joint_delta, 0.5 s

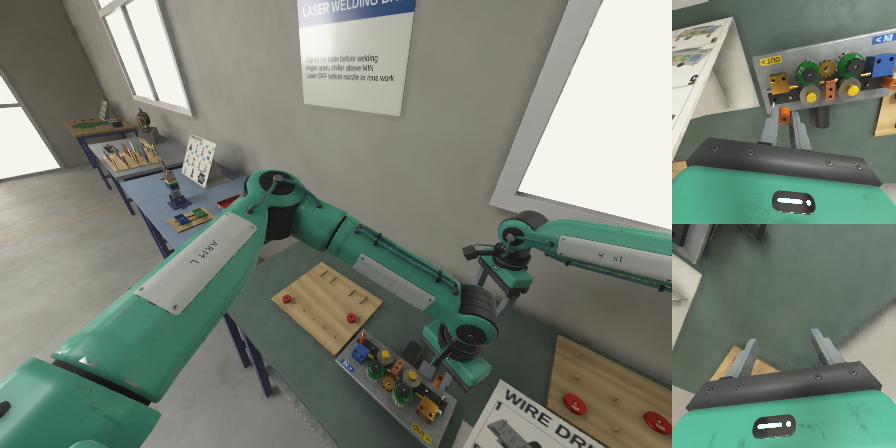R joints 103 40 -115 90 -80 74 -65, 647 -248 191, 0 0 -100, 93 37 0, 78. L joints 98 -1 -109 101 95 -69 52, 434 -123 148, 0 0 -100, 74 67 -1, 17. Torso joints 738. Base. Camera 143 21 689, 81 22 -55, 26 -96 0

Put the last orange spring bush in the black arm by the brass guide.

L480471493481483508517491 B500500500
